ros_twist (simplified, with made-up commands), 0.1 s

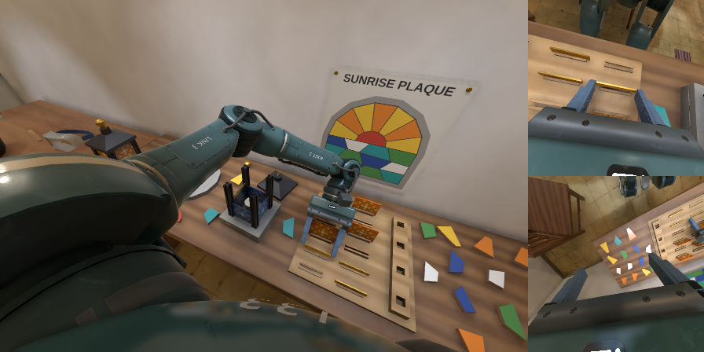R 372 -304 393, 0 0 -100, 0 100 0, 110. L 393 110 31, -70 -15 -70, -22 98 1, 70. Base. Head 39 42. Camera 93 52 521, 57 46 -67, 63 -78 0

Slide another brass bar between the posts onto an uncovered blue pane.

right_twist: {linear: {x: 0.000, y: 0.000, z: 0.000}, angular: {x: 0.00, y: 0.00, z: 0.00}}
right_gripper: {position: 0.110}
left_twist: {linear: {x: 0.000, y: 0.000, z: 0.000}, angular: {x: 0.00, y: 0.00, z: 0.00}}
left_gripper: {position: 0.067}
cmd_vel: {linear: {x: 0.000, y: 0.000}, angular: {z: 0.00}}
head: {pan: 0.00, tilt: 0.00}
